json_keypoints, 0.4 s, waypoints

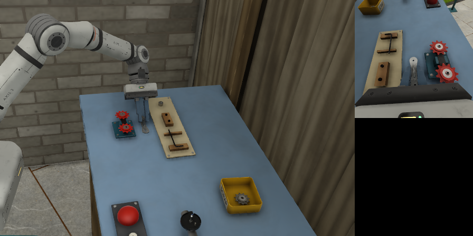R 577 248 26, 15 -68 -72, -98 -21 0, 14. Camera 529 -864 910, 12 78 -61, 99 -6 11
{"arm": {"points": [559.8, 330.3, 111.6, 594.0, 251.9, 25.7, 560.6, 244.7, 25.7]}}

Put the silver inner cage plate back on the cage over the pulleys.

{"arm": {"points": [560.6, 326.6, 105.9, 595.3, 248.5, 19.9, 561.9, 241.1, 20.0]}}
